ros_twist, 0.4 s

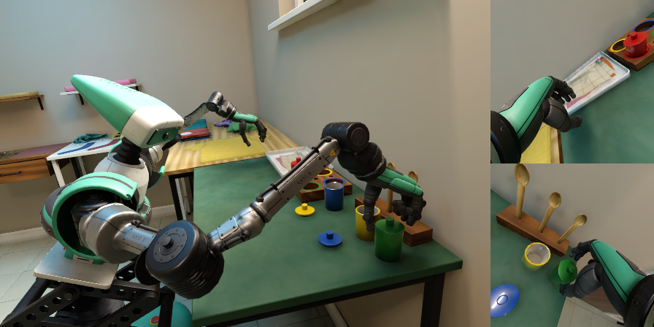R 733 -367 863, 0 1 -100, 100 1 0, 65, tips 15 7 124, 24 87 126, 7 87 126, -10 40 66, -22 39 60. L 587 284 902, 18 0 -98, -98 5 -18, 41, tips 14 -19 124, 21 -75 125, 4 -75 126, -13 -75 122, -28 -77 109. Base. Camera 397 -838 1189, 12 94 -31, 98 -16 -11

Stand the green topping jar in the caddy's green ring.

right_twist: {linear: {x: 0.000, y: 0.001, z: -0.024}, angular: {x: 0.00, y: 0.00, z: 0.00}}
right_gripper: {position: 0.066}
right_thumb: {thumb_x: 0.000, thumb_y: 0.000, thumb_z: 0.000}
right_index: {index_x: 0.000, index_y: 0.000, index_z: 0.000}
right_middle: {middle_x: 0.000, middle_y: 0.000, middle_z: 0.000}
right_ring: {ring_x: 0.000, ring_y: 0.000, ring_z: 0.000}
right_little: {little_x: 0.000, little_y: 0.000, little_z: 0.000}
left_twist: {linear: {x: 0.000, y: 0.000, z: 0.000}, angular: {x: 0.00, y: 0.00, z: 0.00}}
left_gripper: {position: 0.041}
left_thumb: {thumb_x: 0.000, thumb_y: 0.000, thumb_z: 0.000}
left_index: {index_x: 0.000, index_y: 0.000, index_z: 0.000}
left_middle: {middle_x: 0.000, middle_y: 0.000, middle_z: 0.000}
left_ring: {ring_x: 0.000, ring_y: 0.000, ring_z: 0.000}
left_little: {little_x: 0.000, little_y: 0.000, little_z: 0.000}
cmd_vel: {linear: {x: 0.000, y: 0.000}, angular: {z: 0.000}}
